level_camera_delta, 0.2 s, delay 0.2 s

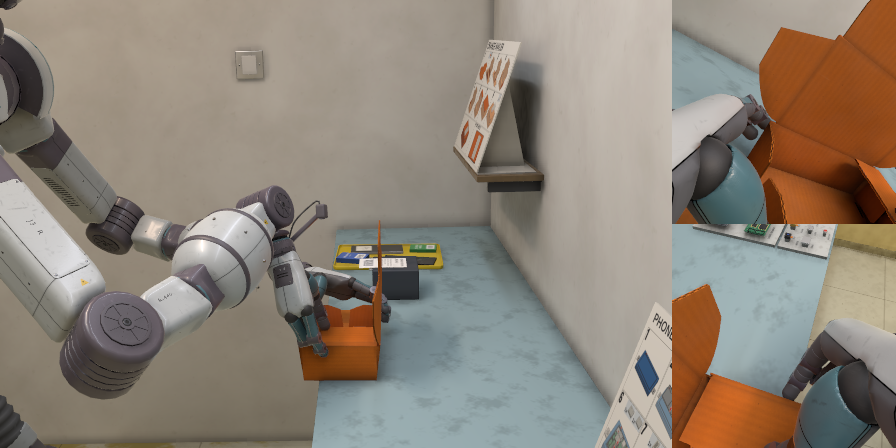R -43 546 1345, 38 87 31, -6 36 -93, 30, tips 21 23 153, 22 93 155, 9 54 93. L -11 584 1523, 7 42 -91, -100 1 -8, 119, tips 21 39 134, 30 -155 135, 6 -154 136. Base. Camera 1388, -1 24 97, 100 3 0

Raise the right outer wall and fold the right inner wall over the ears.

R500500500500500500499t499501500i500499500m500500500 L499500500500500501500t500485510i500513508m500506503 B500500500
